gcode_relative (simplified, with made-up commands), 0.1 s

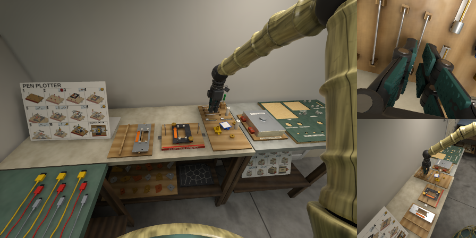R 826 -256 61, 0 0 -100, -100 -2 0, 12. Base. Head -3 39. Camera 136 -4 550, 78 -4 -63, -5 -100 0

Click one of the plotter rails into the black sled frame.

G91 G1 X0.3 Y0.0 Z-8.1
